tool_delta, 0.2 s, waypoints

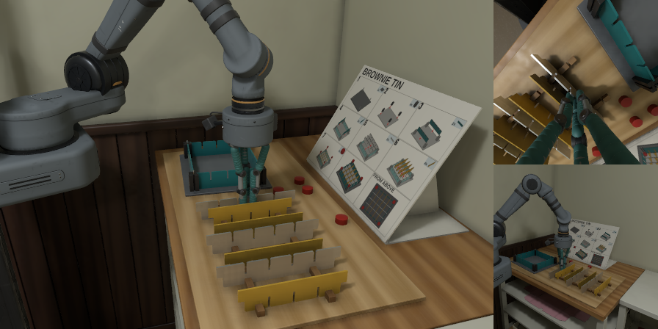R 1 426 769, -1 100 0, -26 0 97, 8. Base. Camera 470, 0 41 91, 100 0 0

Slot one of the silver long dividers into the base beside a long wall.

R500500494500500500492
